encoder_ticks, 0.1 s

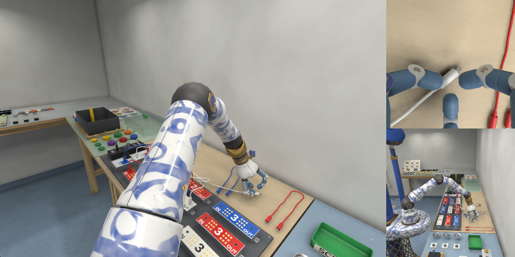R joints -35 55 -16 78 -19 41 147, 645 152 25, 31 -33 -89, -34 -92 22, 21, tips 0 -19 132, 16 9 133, -16 9 133. Torso joints 572. Base. Camera 46 -135 538, 62 69 -37, 75 -66 1
1651,2678,1861,2936,1834,2514,3724,21,0,-19,132,16,9,133,-16,9,133,572,0,0,2048

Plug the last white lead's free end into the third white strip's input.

1646,2681,1857,2938,1829,2509,3726,21,0,-19,133,16,9,133,-16,9,133,572,0,0,2048
